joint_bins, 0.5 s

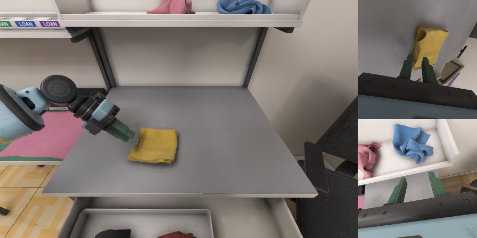R joints 156 25 -70 60 71 -94 32, 690 -230 575, 71 0 -71, 0 -100 0, 50. L joints 111 49 -73 94 115 -71 34, 554 164 169, -6 -66 -75, -6 -75 66, 22. Torso joints 256. Base. Head 0 42. Camera 242 0 522, 74 0 -67, 0 -100 0

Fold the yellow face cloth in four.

128 128 128 128 128 128 128 116 163 118 108 133 99 96 165 80 128 128 128 128 128 128
